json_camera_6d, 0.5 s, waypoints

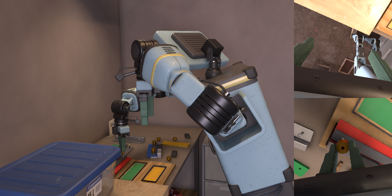R -123 251 1497, 3 98 17, 39 15 -91, 23. L 3 60 951, 4 99 17, 16 -17 97, 110. Base. Camera 589, -3 -98 -17
{"right": {"position": [-0.123, 0.251, 1.497], "rotation": [0.920, -0.097, 0.381, 0.392, 0.145, -0.909], "gripper": 0.023}, "left": {"position": [0.003, 0.060, 0.951], "rotation": [-0.987, 0.009, 0.162, 0.158, -0.170, 0.973], "gripper": 0.110}, "base": [0.000, 0.000, 0.000]}

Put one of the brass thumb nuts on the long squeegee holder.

{"right": {"position": [-0.123, 0.274, 1.501], "rotation": [0.920, -0.098, 0.380, 0.391, 0.145, -0.909], "gripper": 0.000}, "left": {"position": [0.003, 0.060, 0.951], "rotation": [-0.987, 0.009, 0.162, 0.158, -0.170, 0.973], "gripper": 0.110}, "base": [0.000, 0.000, 0.000]}
